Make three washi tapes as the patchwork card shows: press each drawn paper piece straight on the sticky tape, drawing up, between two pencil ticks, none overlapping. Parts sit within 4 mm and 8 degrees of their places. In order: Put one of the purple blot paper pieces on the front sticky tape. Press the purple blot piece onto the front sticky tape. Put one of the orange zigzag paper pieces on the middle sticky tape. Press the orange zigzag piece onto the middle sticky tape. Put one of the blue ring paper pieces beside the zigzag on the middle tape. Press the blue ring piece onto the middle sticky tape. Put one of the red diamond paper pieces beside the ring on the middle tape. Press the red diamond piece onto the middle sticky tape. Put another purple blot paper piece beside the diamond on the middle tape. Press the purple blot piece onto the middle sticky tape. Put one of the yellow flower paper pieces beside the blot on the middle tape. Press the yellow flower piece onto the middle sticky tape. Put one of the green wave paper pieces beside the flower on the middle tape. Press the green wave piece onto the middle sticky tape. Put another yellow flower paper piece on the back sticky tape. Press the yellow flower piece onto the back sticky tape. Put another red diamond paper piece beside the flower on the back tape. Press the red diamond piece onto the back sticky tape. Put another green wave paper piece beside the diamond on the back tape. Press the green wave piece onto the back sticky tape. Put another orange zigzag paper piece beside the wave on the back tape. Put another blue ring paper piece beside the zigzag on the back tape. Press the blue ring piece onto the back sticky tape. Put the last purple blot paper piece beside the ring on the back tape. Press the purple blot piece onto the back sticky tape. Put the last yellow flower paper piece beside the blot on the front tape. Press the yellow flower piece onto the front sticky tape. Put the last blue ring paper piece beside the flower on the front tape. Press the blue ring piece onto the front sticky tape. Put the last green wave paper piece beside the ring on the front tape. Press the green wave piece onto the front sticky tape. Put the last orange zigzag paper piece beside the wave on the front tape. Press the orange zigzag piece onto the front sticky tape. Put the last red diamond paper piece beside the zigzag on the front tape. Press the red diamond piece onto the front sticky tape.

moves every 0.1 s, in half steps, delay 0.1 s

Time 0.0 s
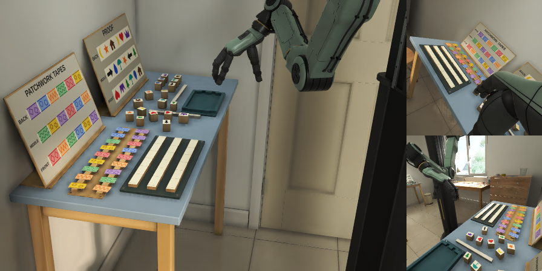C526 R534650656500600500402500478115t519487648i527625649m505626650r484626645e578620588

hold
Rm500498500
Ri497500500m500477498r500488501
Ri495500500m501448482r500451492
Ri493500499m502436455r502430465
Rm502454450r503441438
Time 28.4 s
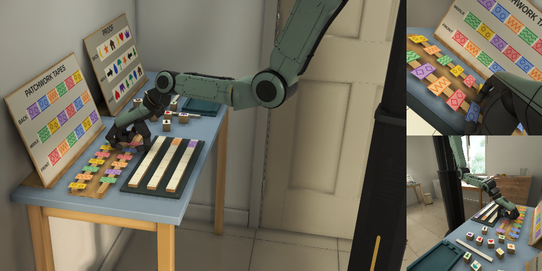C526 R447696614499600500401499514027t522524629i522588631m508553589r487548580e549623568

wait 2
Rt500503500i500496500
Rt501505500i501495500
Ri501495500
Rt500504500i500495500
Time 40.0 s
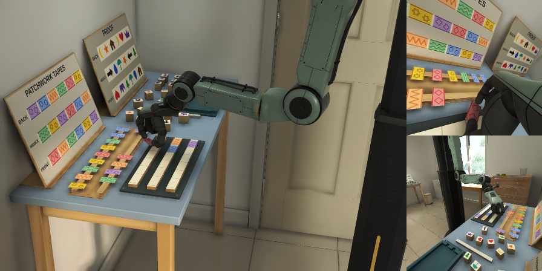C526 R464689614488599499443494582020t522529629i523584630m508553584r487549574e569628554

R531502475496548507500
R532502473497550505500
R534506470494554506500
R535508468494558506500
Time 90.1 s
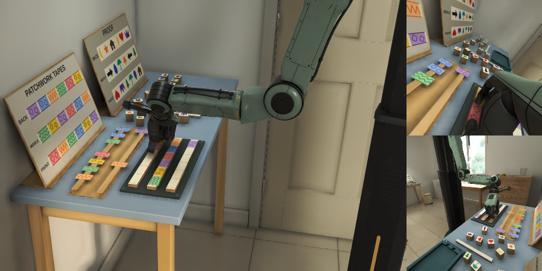C526 R467694617484599504521499598021t522528628i523583631m508552584r487550575e555626557

hold
Rt500501500
Rt500501500i500499500
Rt500499500i500501500
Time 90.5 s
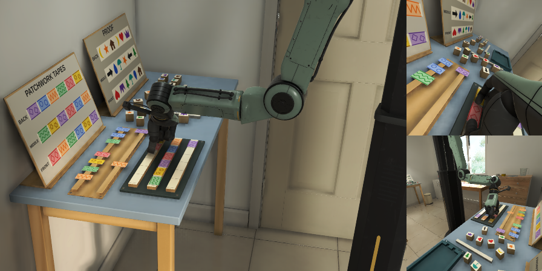C526 R467694617484599504521499598021t522528629i523583630m508552584r487550575e555626557

hold
Rt500498500i500502500
Rt500498500
Rt500497500i500504500
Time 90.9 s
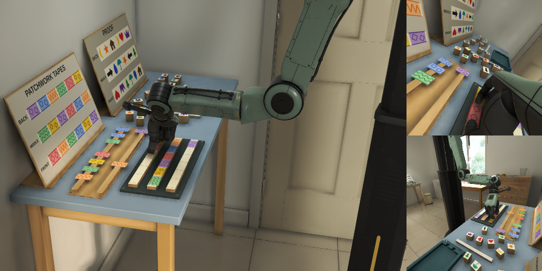C526 R467694617484599504521499598023t522526629i523584630m508552584r487550575e555626557

Rt500497500i499503500
Ri499503500
R500494500501500498500
R500486500502500497500
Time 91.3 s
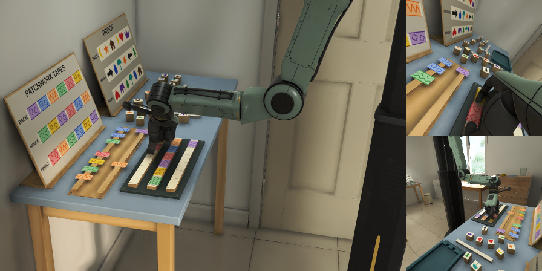C526 R467694617484599504521499598027t522523628i522587630m508552584r487550575e555626557

R500488500t500501500m500500502r500500502
Rm500500504r500499503
Rm500500504r500499504
Rm500500503
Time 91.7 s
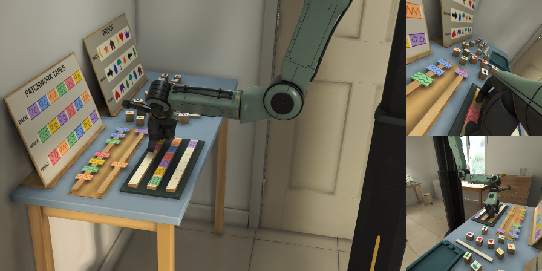C526 R467693617485599505521498598027t522524629i522588630m508552587r487549577e555626557

R501500503501502498500m500500502r500500502
R504500527503502492500
R510500550504500486500
R509502542503500488500
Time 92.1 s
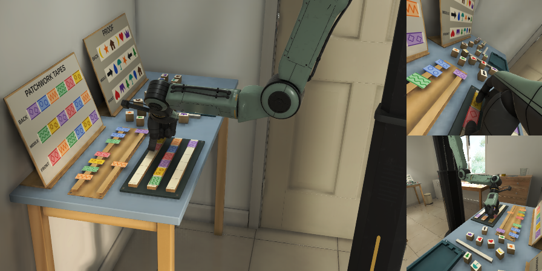C526 R468693621489599507522496598027t522524628i522588630m508552589r487549579e553626557

R503506517
R502510501
R502512497
R501508498
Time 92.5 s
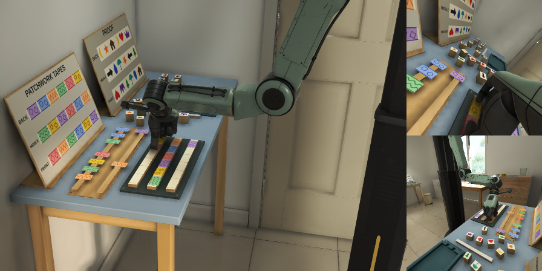C526 R469694624493599508522494597027t522524628i522588630m508552589r487549579e550625559

hold
hold
R490490501501486498500t500500501
R478474505501470498500t500500502
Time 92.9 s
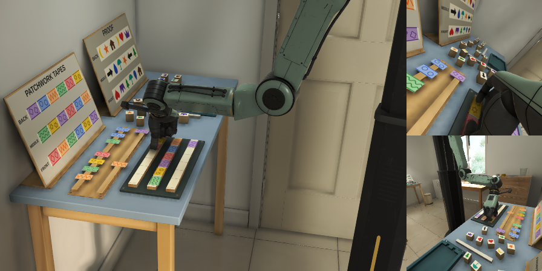C526 R469694624493599507520494598026t522525628i522588630m508552589r487549579e550625559

R460470507501452498500t500500501
R450478508501438496500
R448486507501436496500t500500499
R450492508501438498500
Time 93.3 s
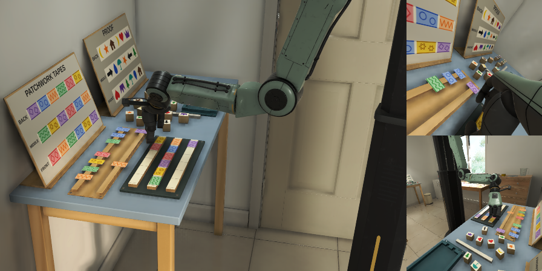C526 R460689625494600505481494598026t522525629i522588630m508552589r487549579e552625560

R451496509501440498500
R454498508501444498500
R456502505499446497500
R458502506499448497500
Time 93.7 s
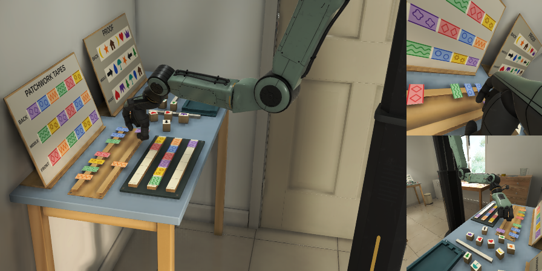C526 R450689627495600503441495581026t522525628i522588630m508552589r487549579e550624563

R458504506500450500500
R458504506498450499500
R460506507499450497500
R458508506499448497500
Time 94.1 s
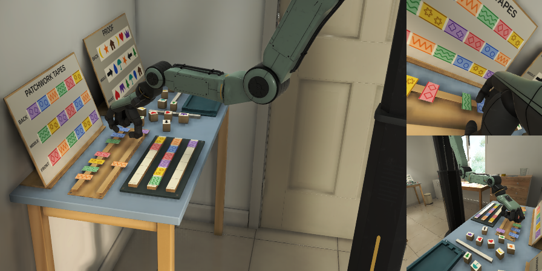C526 R442689628497600501417497556026t522525628i522588630m508552589r487549579e544621570

R461512505498452499500
R466512504498460499500
R476512504498470499500
R487506501500484500500
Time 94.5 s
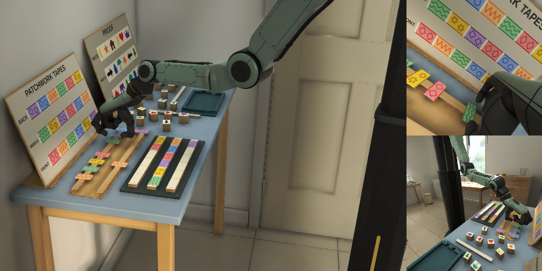C526 R433692629499600501402499522026t522525628i522588630m508552589r487549579e534614579

hold
hold
hold
hold
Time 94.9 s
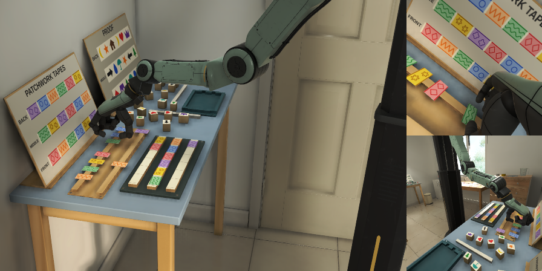C526 R432693629499600501402499517026t522525628i522588630m508552589r487549579e531612581

R500516500
R500526500
R500520500
R500508500
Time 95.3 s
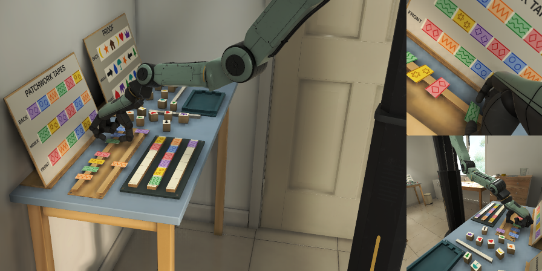C526 R432696629499600500402499517026t522525628i522588630m508552589r487549579e530611582

hold
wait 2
Rt500501500i500498500
Rt501505500i501495500
hold
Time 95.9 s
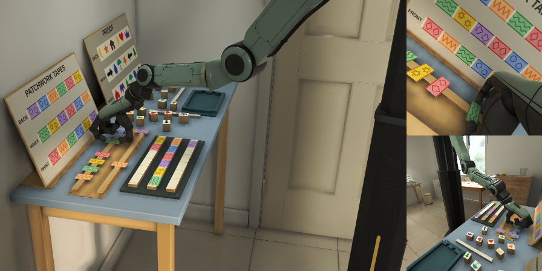C526 R432697629499600501402499517026t522525628i522588630m508552589r487549579e530611582

Rt500504500i500495500
Rt500499500i500499500
Rt500499500m500500498r500500498
Rm500500497r500500497
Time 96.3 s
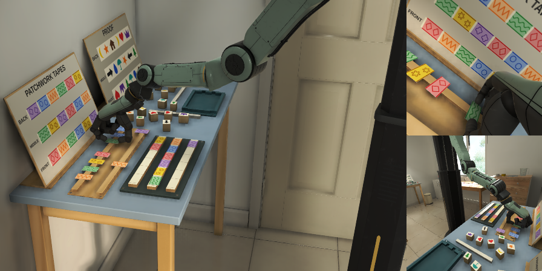C526 R432696629499600501402499517021t522528629i523584630m508552589r487549579e530611582

R500500500m500500496r500500496
R500498500m500500497
R500496500t500502500i500498500m500500498
R501492498500502500500r500501499
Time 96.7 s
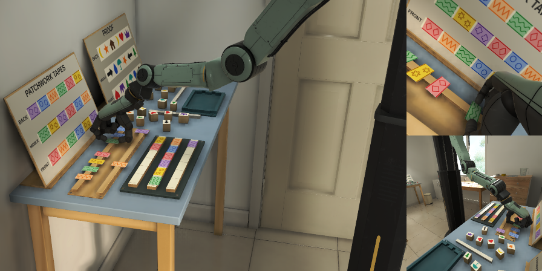C526 R432696629499600500402499517022t522527629i523584630m508552585r487549576e530611582

R510482492499514502500m500500499
R519474486498526503500t500502499
R530476479497538505500i500498499
R535482475496546507500
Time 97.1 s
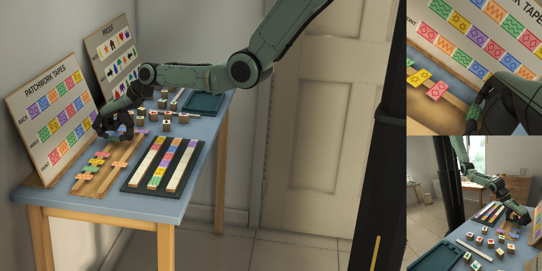C526 R434693628498600500404498527021t522528629i523583631m508552584r487550575e535615578

R536488474496548507500
R536492474497548505500
R536496474495548504500
R534496474495548504500
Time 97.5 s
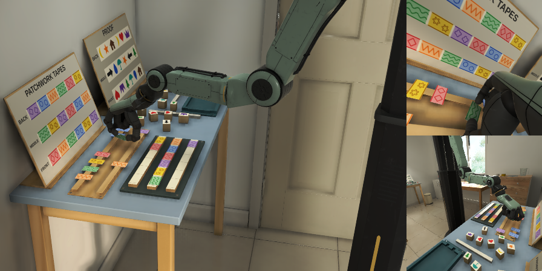C526 R442690622493600498420495559020t522529629i523583631m508552584r487550575e547623567

R534496474497548505500
R536500474497548505500
R537502472496550507500
R537502472496552507500
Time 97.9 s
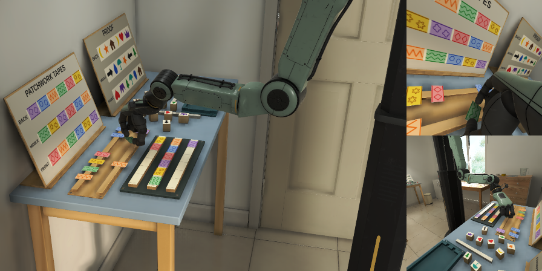C526 R449689616487599498447495584020t522529629i523583631m508552584r487550575e555626559

R539502470497552505500
R540504469495554504500
R544508466494558506500
R544510466494558506500
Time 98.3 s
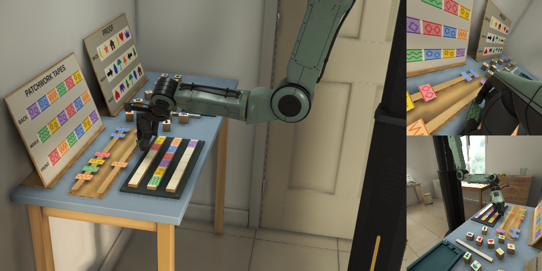C526 R458689610482598501484496599020t522529629i523583631m508552584r487550575e559627555

R534512474495546504500
R521514483496532502500
R509510489498516499500
hold
